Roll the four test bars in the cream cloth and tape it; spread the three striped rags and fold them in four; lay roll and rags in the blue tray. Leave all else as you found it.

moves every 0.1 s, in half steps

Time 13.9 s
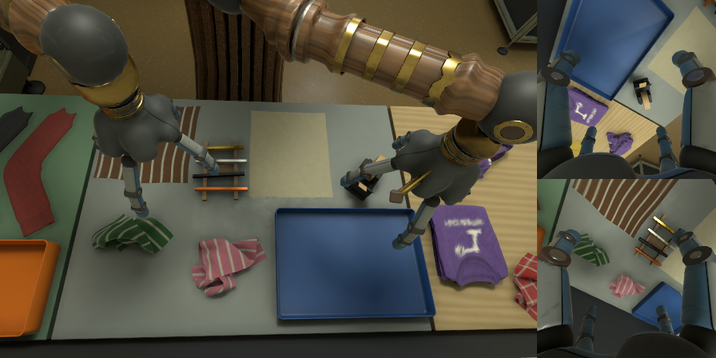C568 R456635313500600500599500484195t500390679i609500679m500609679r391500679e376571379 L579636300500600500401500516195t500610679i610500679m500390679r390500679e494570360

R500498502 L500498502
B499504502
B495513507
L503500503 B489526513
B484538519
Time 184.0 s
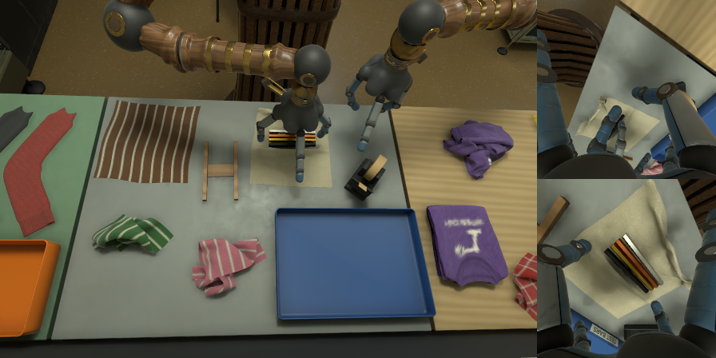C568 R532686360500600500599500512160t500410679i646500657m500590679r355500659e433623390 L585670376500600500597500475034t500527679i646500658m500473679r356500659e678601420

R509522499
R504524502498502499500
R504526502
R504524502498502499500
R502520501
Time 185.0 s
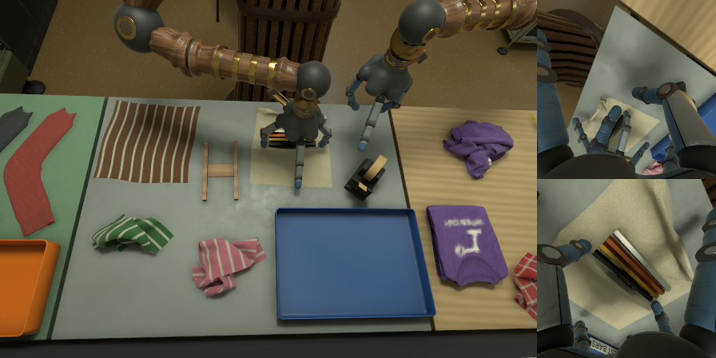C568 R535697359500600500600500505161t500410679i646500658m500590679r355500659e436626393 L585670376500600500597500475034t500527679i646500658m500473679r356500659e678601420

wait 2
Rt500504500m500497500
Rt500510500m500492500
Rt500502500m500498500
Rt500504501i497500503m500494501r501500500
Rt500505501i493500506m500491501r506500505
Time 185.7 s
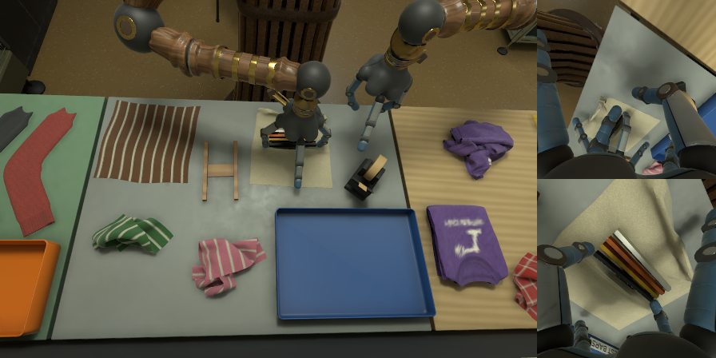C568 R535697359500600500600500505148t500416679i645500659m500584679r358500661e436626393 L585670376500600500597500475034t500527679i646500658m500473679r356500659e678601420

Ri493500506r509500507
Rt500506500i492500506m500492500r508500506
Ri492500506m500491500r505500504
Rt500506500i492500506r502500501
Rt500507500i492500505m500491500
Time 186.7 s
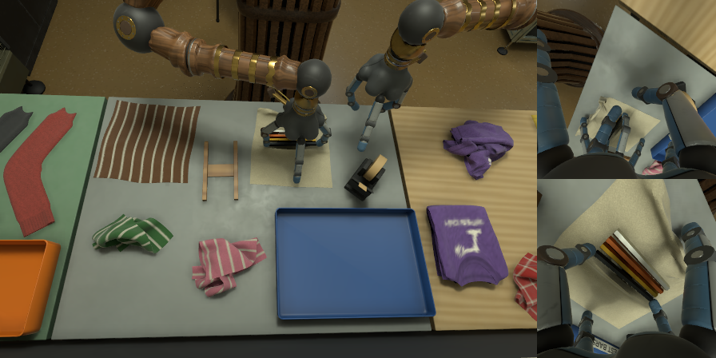C568 R535695359500600500600500505145t500417679i622500675m500583679r376500674e436626393 L585670376500600500597500475034t500527679i646500658m500473679r356500659e678601420

R498478504i496500502r500500499
R498478504
R499484502i496500502r500500499
R499492502i497500501r505500502
Rr507500503
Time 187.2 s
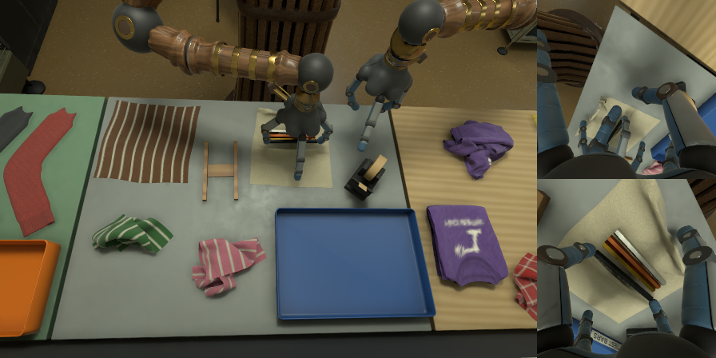C568 R535692360500600500600500505145t500417679i616500677m500582679r379500674e436626392 L585670376500600500597500475034t500527679i646500658m500473679r356500659e678601420

Ri499500500r507500503
hold
R497496503
R497496512501502498500
R499494523
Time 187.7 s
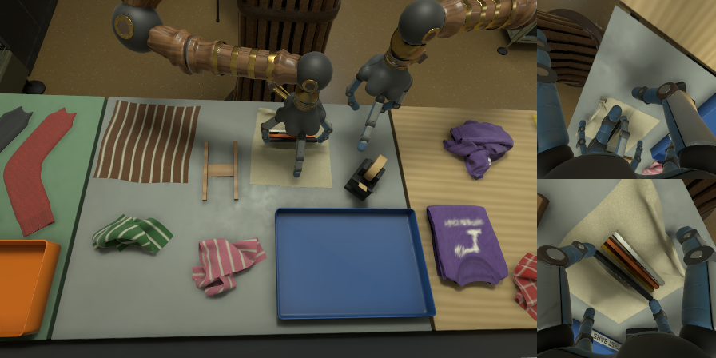C568 R535692361500600500600500504145t500417679i615500677m500582679r384500677e435626393 L585670376500600500597500475034t500527679i646500658m500473679r356500659e678601420

R499494530500502500500
R499496530
R499498528500502500500
R499500523500502500500
R498504521500502500500
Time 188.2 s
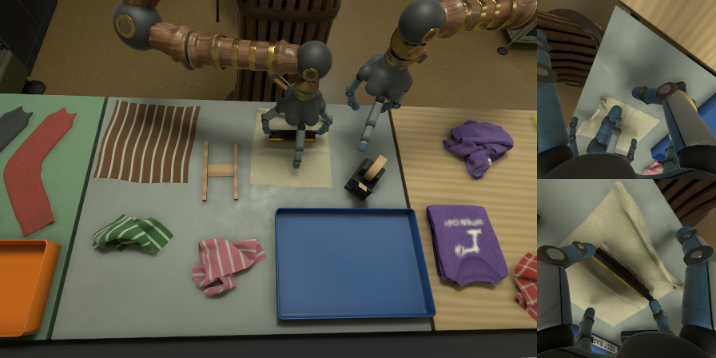C568 R535691368500600500600500502145t500417679i616500677m500582679r384500677e434628396 L585670376500600500597500475034t500527679i646500658m500473679r356500659e678601420

R499504519500502500500
R498502514500502500500
R498502510
R498502506
hold
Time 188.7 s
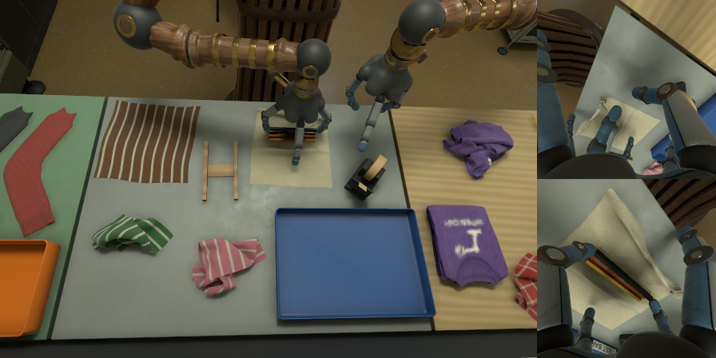C568 R535692371500600500600500501145t500417679i616500677m500582679r384500677e434628397 L585670376500600500597500475034t500527679i646500658m500473679r356500659e678601420

R499498502
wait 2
R497500501
hold
R498502504
R498502504500502500500
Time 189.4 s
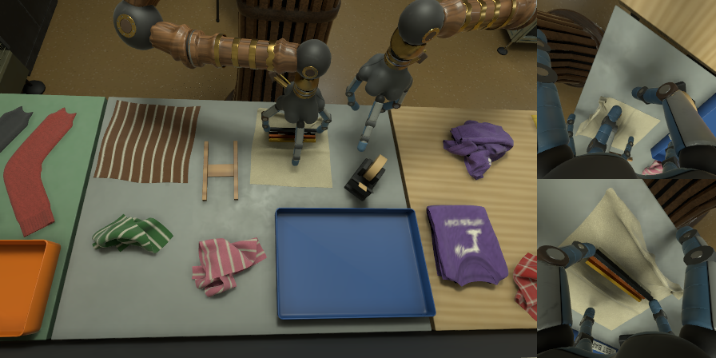C568 R535693371500600500600500501145t500417679i616500677m500582679r384500677e434629397 L585670376500600500597500475034t500527679i646500658m500473679r356500659e678601420

hold
hold
Rt500506500m500493500
Rt500502500m500498500
Rt500499500m500501500
hold
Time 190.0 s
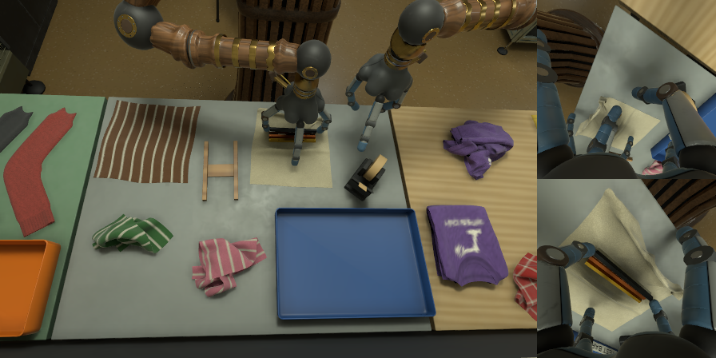C568 R535693371500600500600500500147t500417679i616500677m500584679r384500677e434629398 L585670376500600500597500475034t500527679i646500658m500473679r356500659e678601420

hold
R499500502
hold
R498500499m500499500
R497498492
R498496484500498500500t500501500
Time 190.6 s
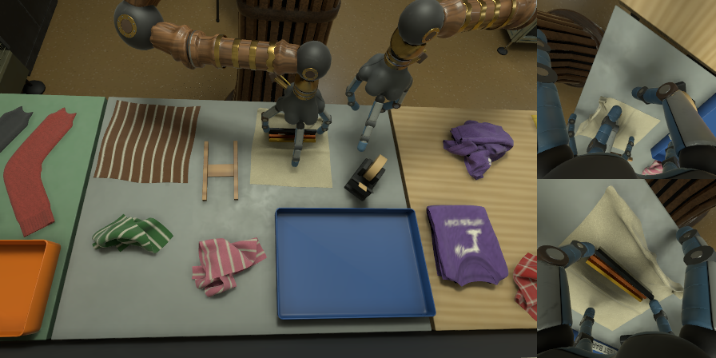C568 R535693369500600500600500500148t500416679i616500677m500584679r384500677e434629397 L585670376500600500597500475034t500527679i646500658m500473679r356500659e678601420

R498496478
R497498475t500498500i510500495m500503500r490500495
R498498478498498499500t500495500i517500491m500507500r483500491
R500498485t500494500i517500490r483500490
R499502493i516500489r484500490
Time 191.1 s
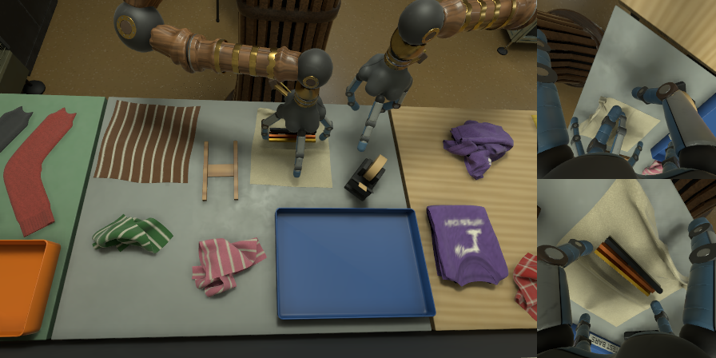C568 R535693364500600500600500502158t500411679i632500668m500589679r368500668e435627394 L585670376500600500597500475034t500527679i646500658m500473679r356500659e678601420

R496506498i514500490r487500491
R496510500i510500492r490500492
R497514501i506500495r495500495
R499514502i502500498r497500497
R499512502i503500497
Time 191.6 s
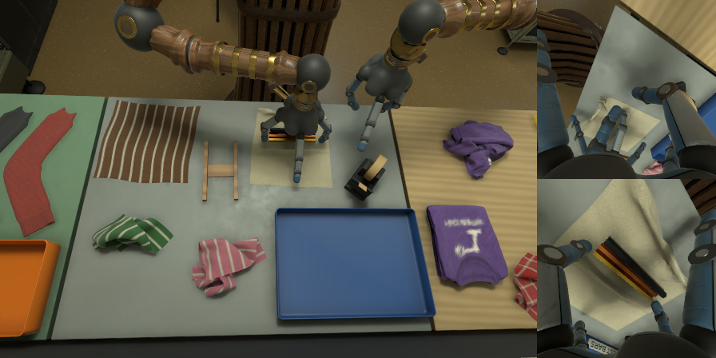C568 R535696363500600499600500502160t500410679i642500661m500590679r355500658e435628395 L585670376500600500597500475034t500527679i646500658m500473679r356500659e678601420

Ri505500496
hold
hold
Rt500505500i503500497m500496500
Rt500511500i502500498m500490500
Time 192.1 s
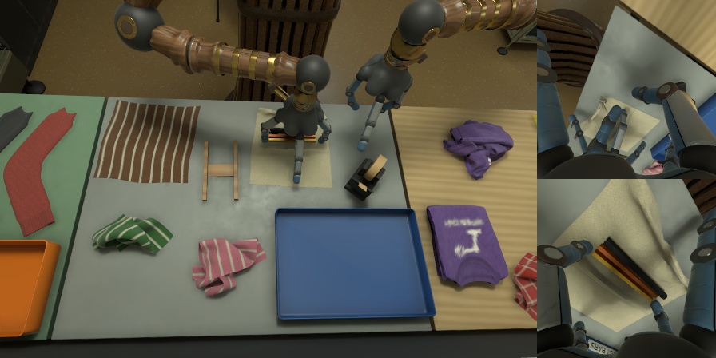C568 R535697363500600499600500502155t500413679i644500660m500588679r355500658e435628395 L585670376500600500597500475034t500527679i646500658m500473679r356500659e678601420

Rt500501500m500499500
Rt500502500i500500499m500496500r503500503
Rt500503500i496500504m500494501r508500506
Rt500506500i493500506m500491500r508500506
Rt500506500i492500506m500491500r508500506
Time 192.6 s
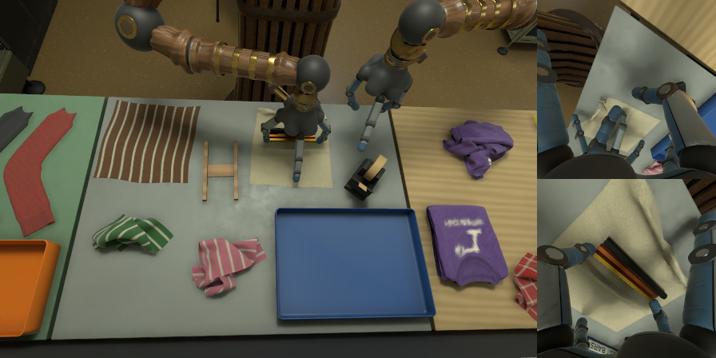C568 R535697363500600499600500502146t500417679i638500665m500583679r362500664e435628395 L585670376500600500597500475034t500527679i646500658m500473679r356500659e678601420

Rt500506500i492500505m500491500r508500506
Rt500507500i494500504r508500505
Ri493500504m500491500r508500505
Ri492500505r508500505
Ri492500505r508500505
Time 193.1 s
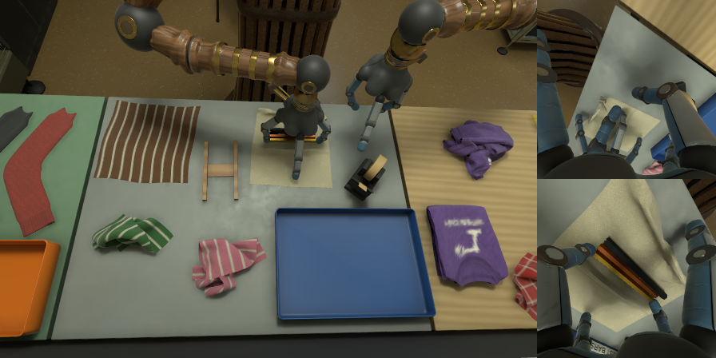C568 R535697363500600499600500502145t500417679i625500673m500583679r374500672e435628395 L585670376500600500597500475034t500527679i646500658m500473679r356500659e678601420

Ri494500503r509500505
Rr509500504
hold
R497496501i496500501r504500502
R497490501
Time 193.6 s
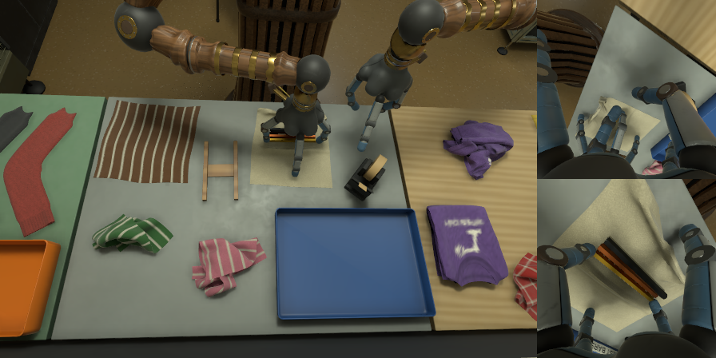C568 R535696363500600499600500502145t500417679i618500676m500583679r384500677e435628395 L585670376500600500597500475034t500527679i646500658m500473679r356500659e678601420

R497484501i496500502
R499480502
R499480502
R497484501
R498490506
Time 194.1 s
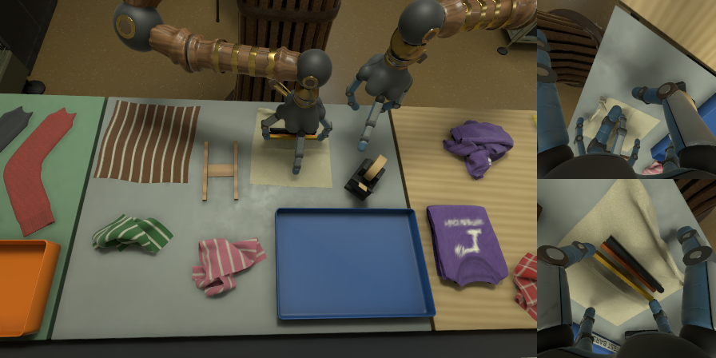C568 R535692363500600499600500502145t500417679i616500677m500583679r385500677e435627394 L585670376500600500597500475034t500527679i646500658m500473679r356500659e678601420

R498496510
R498498516
R499498519
R500498515
R499500508
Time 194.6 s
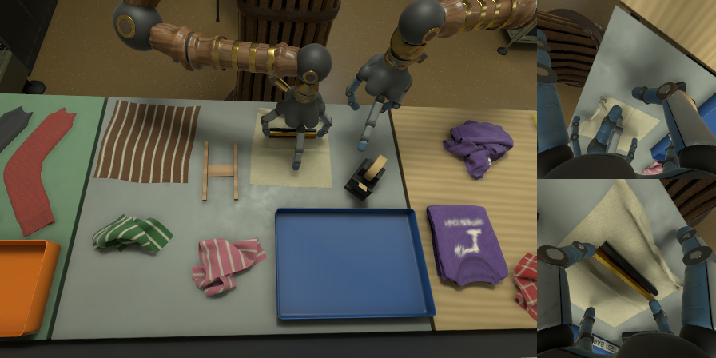C568 R535692367500600499600500502145t500417679i616500677m500583679r385500677e435628396 L585670376500600500597500475034t500527679i646500658m500473679r356500659e678601420

hold
hold
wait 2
R498500504500502500500
R498502504
R498504504
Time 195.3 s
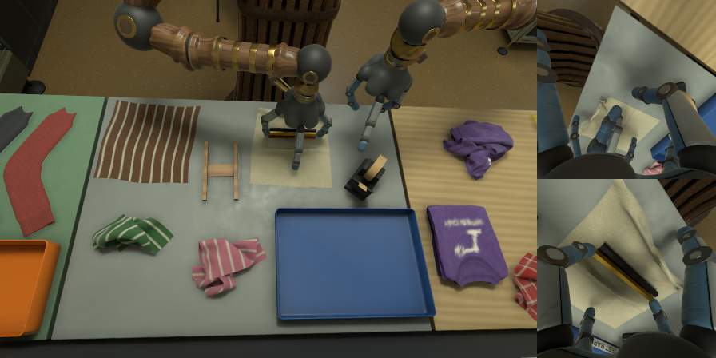C568 R535693367500600499600500501145t500417679i616500677m500583679r385500677e435628396 L585670376500600500597500475034t500527679i646500658m500473679r356500659e678601420

hold
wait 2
Rt500503500m500495500
Rt500499500m500500501
Rm500501500
hold
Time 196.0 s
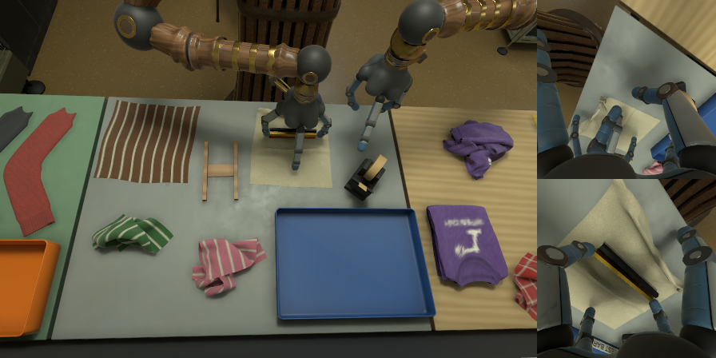C568 R535693367500600499600500501148t500416679i616500677m500584680r385500677e435628396 L585670376500600500597500475034t500527679i646500658m500473679r356500659e678601420

hold
R497492503t500488500i530500480m500499500r469500480 L497500503500504500500
R497482503m500493500 L497500503500506500500
R497474501500498500500t500490500m500489500 L497500503501508498500
R497472501500496500500t500495500m500489500 L494500504501508498500
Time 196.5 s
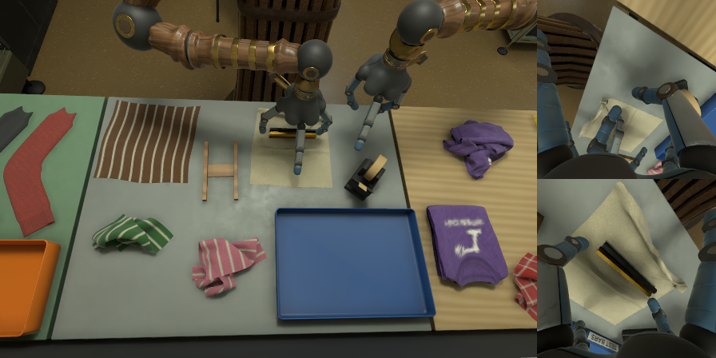C568 R535689367500600499600500502153t500404679i644500659m500576679r355500658e434627395 L584670376501600500595499470034t500527679i646500658m500473679r356500659e678600419

R497474503500496500500t500496500i503500498m500489500 L492500503500508500500
R497478503500494500500m500488500 L492500503500508500500
R494482504500484500500m500488499 L494500504500514500500
R491486505500472500500m500488500 L494502504500518500500
R489488506500468500500m500488500 L491502505500520500500
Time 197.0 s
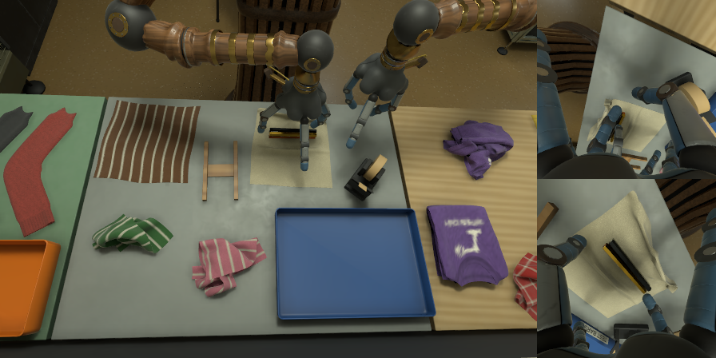C568 R533684368500600499598500518139t500400679i646500657m500559679r354500658e433624392 L583671377501600500591500458034t500527679i646500658m500473679r356500659e678598415

R487490505500470500500m500488500 L490502504500518500500
R484490508502472501500m500488500 L490502504500518500500
R481488509500474500500m500488500 L490502504500516500500
R478488510500478500500m500488500 L490504504500514500500
R475490513500480500500m500487500 L487504505499514502500
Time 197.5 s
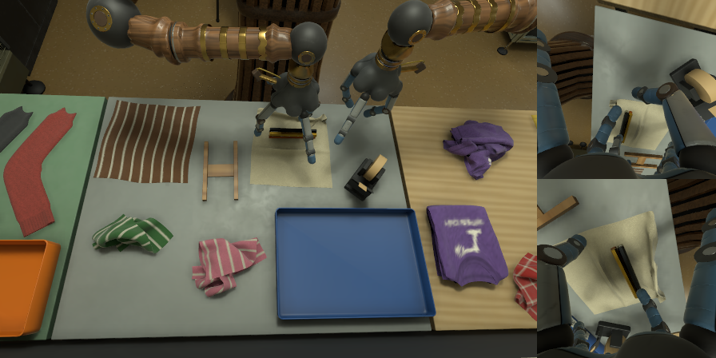C568 R530682369500600499592500540123t500400679i646500657m500542679r354500658e427618387 L581672377501600500584500446034t500527679i646500658m500473679r356500659e678596411

R476492512500480500500m500487500 L487504505499512502500
R475492513502480501500t500509500m500498499 L487504505498512499500
R473492513502482501500t500520500i498500502m500495497r503500503 L488506504498512499500
R473492513500484500500t500514500i499500500m500495500r499500500 L487506505500510500500
R475494513500484500500t500512499m500497501 L487504505500510500500
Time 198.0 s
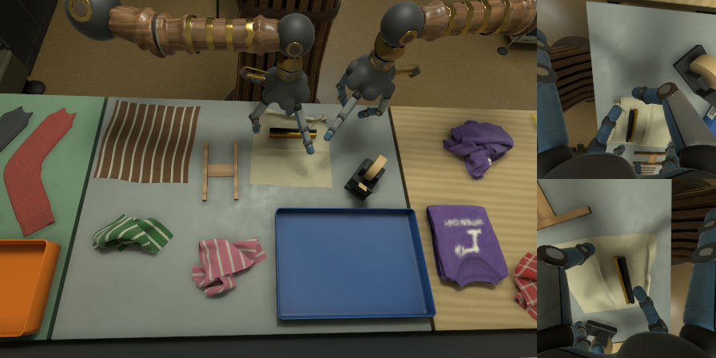C568 R522680373500600499582500557094t500417679i644500660m500530678r354500658e419612386 L577674378500600500577500436034t500527679i646500658m500473679r356500659e676595407

R477494514500482500500t500511499i501500499m500498501r499500499 L487504505500510500500
R477494514500482500500t500514500m500498500 L487506505500510500500
R477494514502484501500t500512500 L487506505500510500500
R478496512502484501500t500512500 L487504505500512500500e489504489
R482496512500482500500t500512500 L488504504500512500500
